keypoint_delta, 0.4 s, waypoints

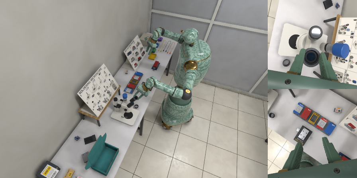R 157 1031 1436, -34 93 -13, -37 0 93, 46. L 32 1130 909, -58 80 -14, -79 -50 36, 32. Base. Camera 1443, 1 75 67, 100 -1 0

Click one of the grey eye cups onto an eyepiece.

R496501500501500499501500499 L509487506502504503502502501 B500500499
